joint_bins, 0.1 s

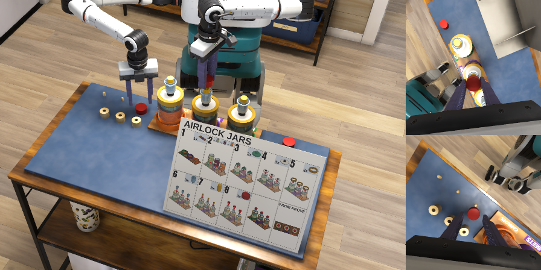R joints 102 70 -103 126 -88 86 43, 360 -290 70, 0 0 -100, -22 98 0, 57. L joints 117 -2 -92 65 115 -98 126, 452 -59 258, 0 0 -100, 84 -54 0, 41. Torso joints 378. Base. Camera 1689 -68 1318, -69 0 -73, -4 100 4

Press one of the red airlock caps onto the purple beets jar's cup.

128 128 128 128 128 128 129 113 128 128 128 128 128 128 128 55 128 128 128 128
